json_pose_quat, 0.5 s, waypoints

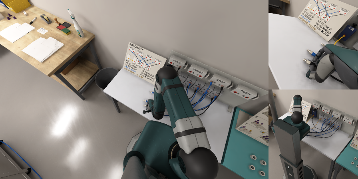R 333 267 853, -9 26 -96, 94 34 0, 7, tips 18 31 106, 18 62 108, 6 43 74. Base. Camera -6 205 1846, 38 22 -90, 50 -86 0
{"arm": {"position": [0.333, 0.267, 0.853], "rotation": [0.115, -0.570, -0.810, -0.081], "gripper": 0.007, "thumb": [0.018, 0.031, 0.106], "index": [0.018, 0.062, 0.108], "middle": [0.006, 0.043, 0.074]}, "base": [0.000, 0.000, 0.000]}

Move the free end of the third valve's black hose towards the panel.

{"arm": {"position": [0.328, 0.266, 0.845], "rotation": [0.116, -0.568, -0.811, -0.080], "gripper": 0.008, "thumb": [0.018, 0.030, 0.106], "index": [0.018, 0.063, 0.108], "middle": [0.006, 0.044, 0.073]}}
